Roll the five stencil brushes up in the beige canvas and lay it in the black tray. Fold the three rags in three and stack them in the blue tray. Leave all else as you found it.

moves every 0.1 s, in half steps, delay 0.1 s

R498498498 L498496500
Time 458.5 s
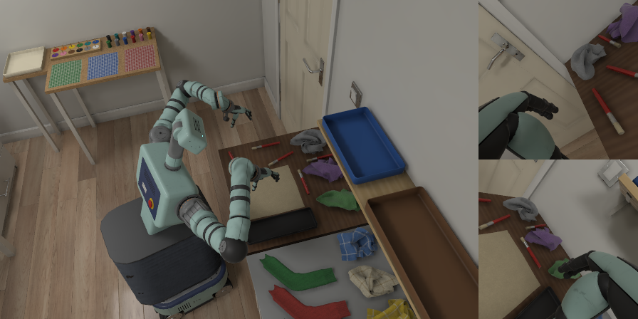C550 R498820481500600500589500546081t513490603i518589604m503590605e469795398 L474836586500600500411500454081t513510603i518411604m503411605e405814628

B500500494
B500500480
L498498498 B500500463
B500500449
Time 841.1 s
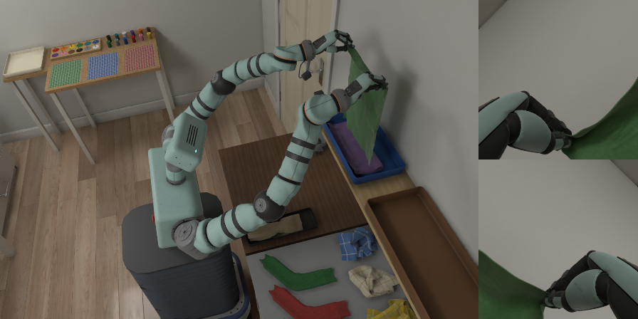C550 R583684459586542530541409509000t513535605i517542605m504540606e500736401 L571686509590542512459591491000t512465605i517458605m503462605e465729530

R525514508 L525512508501500496500
R520512505 L520512505
R516512504500500498500 L516512504
R514510504 L514512504500500498500
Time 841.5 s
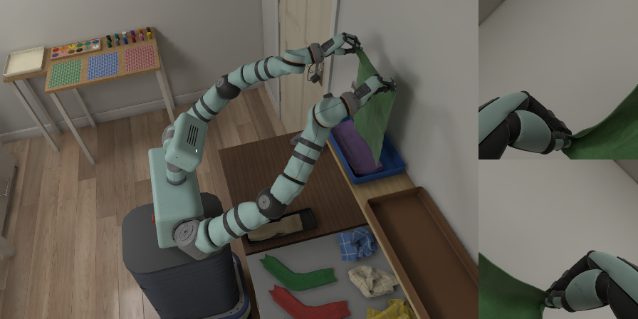C550 R590688460587540530539408509000t513535605i517542605m504540606e502739405 L578690510591540512461592492000t512465605i517458605m503462605e470733527

R512510504500500498500 L512510504501500496500
R508510503 L508510503
R502506502 L502506502
hold
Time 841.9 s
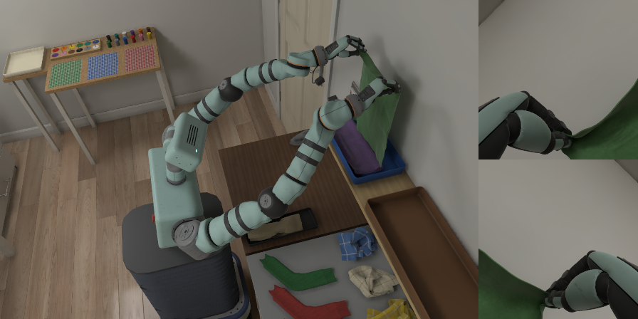C550 R593691461587539530538408509000t513535605i517542605m504540606e503740406 L581692511592538512462592492000t512465605i517458605m503462605e471734526

hold
hold
hold
hold
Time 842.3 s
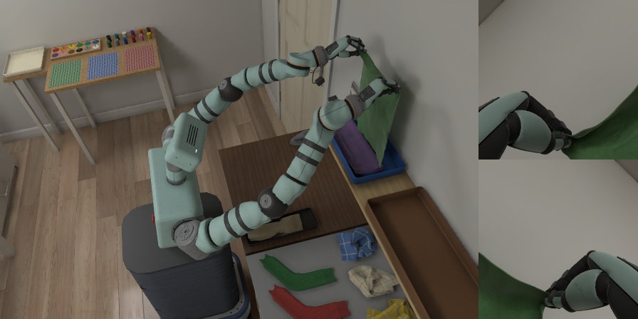C550 R592691461587539530538408509000t513535605i517542605m504540606e503741406 L580692511592538512463592492000t512465605i517458605m503462605e471735526

R496500499
R494500497 L494500499
hold
hold
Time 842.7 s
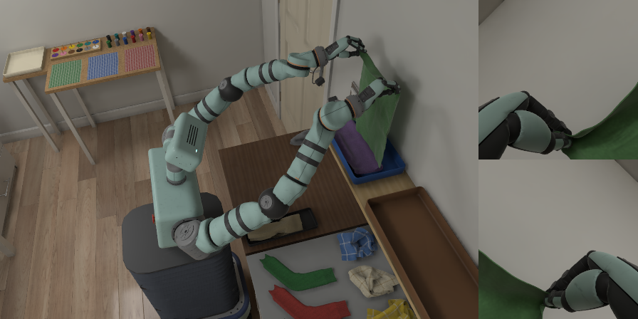C550 R592691461587539530538408509000t513535605i517542605m504540606e503741405 L581693511592538512462592492000t512465605i517458605m503462605e471735526

hold
hold
hold
hold
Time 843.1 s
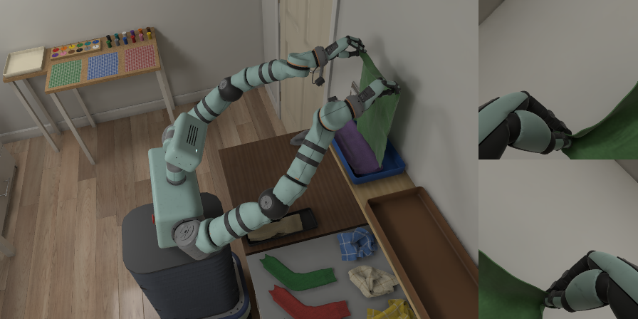C550 R592691461587539530538408509000t513535605i517542605m504540606e503741405 L580693511592538512462592492000t512465605i517458605m503462605e471735527

hold
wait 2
R496498501 L496498501
R497500506 L497500506
R499504510 L499502510500500502500
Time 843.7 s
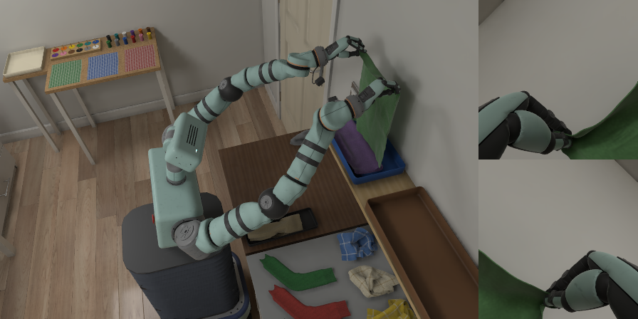C550 R592691461587539530538408509000t513535605i517542605m504540606e503741405 L581693511592538512462592492000t512465605i517458605m503462605e471735527

R498506512 L498504512
R499506510500500502500 L496506512
R497508508 L495506507
R493508505 L495506503500500502500
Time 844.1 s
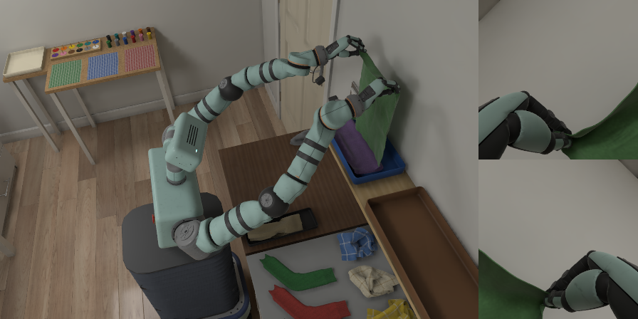C550 R593693463587540530539408509000t513535605i517542605m504540606e503741407 L581694513591539512462592492000t512465605i517458605m503462605e471735528

R492508499500500502500 L494506501499500504500
R490506497499500506500 L490506499499500506500
R488508496499500506500 L486508498497500506500
R484508498497500506500 L484508498497500506500
